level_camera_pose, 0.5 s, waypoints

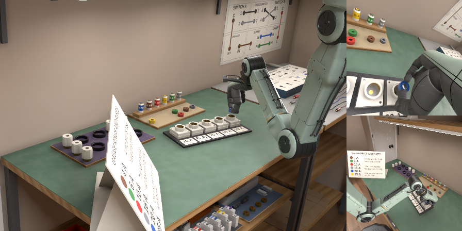R 295 658 1679, 0 100 0, -10 0 99, 10, tips 23 36 129, 24 75 131, 8 54 76, -14 52 67. Base. Camera 723, 3 38 92, 100 -8 0
R574664670500600500490500599010t500500500i500500500m500500500r500500500 B500500500

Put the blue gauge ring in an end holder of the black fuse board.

R574670670500600500490500599000t500505498i501495497
